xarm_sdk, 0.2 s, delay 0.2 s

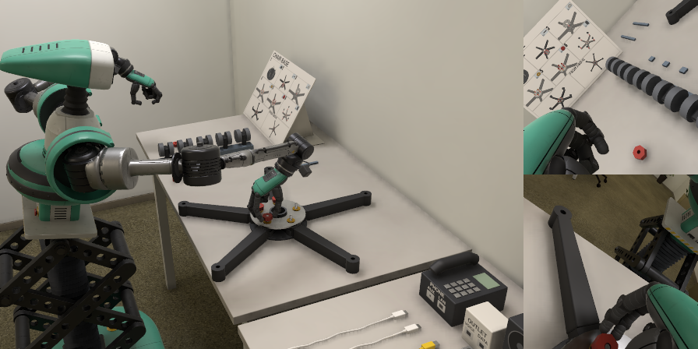R 541 -261 65, 0 0 -100, -99 11 0, 27, tips 15 26 125, 24 67 126, 6 68 125, -10 40 66, -21 39 59. L 356 462 182, 1 1 -100, -97 26 -1, 21, tips 17 -22 107, 17 -72 108, 7 -44 75, -9 -40 66, -22 -39 60. Base. Camera 16 -1617 954, 31 83 -46, 93 -37 -3
right.set_servo_cartesian([540.6, -260.8, 64.7, -179.8, -0.2, -96.1])
right.set_gripper_position(236)
right.move_thumb(15.0, 25.9, 124.7)
right.move_index(23.5, 67.3, 125.6)
right.move_middle(6.0, 67.9, 125.4)
right.move_ring(-9.9, 40.0, 66.0)
right.move_little(-21.1, 39.0, 59.5)
left.set_servo_cartesian([356.1, 462.2, 182.2, -179.4, 0.7, -104.9])
left.set_gripper_position(186)
left.move_thumb(17.0, -21.8, 106.8)
left.move_index(16.9, -71.6, 107.9)
left.move_middle(6.6, -44.0, 74.8)
left.move_ring(-9.5, -40.3, 65.7)
left.move_little(-21.6, -39.1, 59.8)
base.move(0.0, 0.0, 0.0)

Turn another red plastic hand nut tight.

right.set_servo_cartesian([541.3, -260.3, 64.3, -179.9, -0.2, -111.1])
right.set_gripper_position(69)
right.move_thumb(16.1, 38.7, 121.9)
right.move_index(22.7, 60.2, 124.0)
right.move_middle(6.1, 61.2, 123.8)
right.move_ring(-9.9, 40.0, 64.0)
right.move_little(-21.1, 39.0, 57.5)
left.set_servo_cartesian([356.1, 462.1, 182.3, -179.4, 0.7, -104.9])
left.move_thumb(16.5, -22.4, 107.2)
left.move_index(16.7, -71.0, 107.7)
left.move_middle(6.0, -43.7, 74.5)
left.move_ring(-9.5, -39.6, 65.4)
left.move_little(-21.3, -39.2, 59.2)
base.move(-0.2, -0.1, 0.0)
